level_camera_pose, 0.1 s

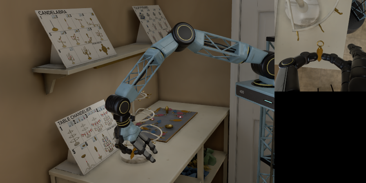R -53 655 1348, 19 95 26, 91 -7 -41, 9, tips 0 -19 158, 30 95 176, 0 13 160, -30 107 171. Base. Camera 788, -1 26 97, 100 5 0
R487664587519595526591493459009t500500500i500500500m500500500r500500500 B500500500

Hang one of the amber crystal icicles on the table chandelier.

R478667588516594531594495467000t500507497m500490495r500501499
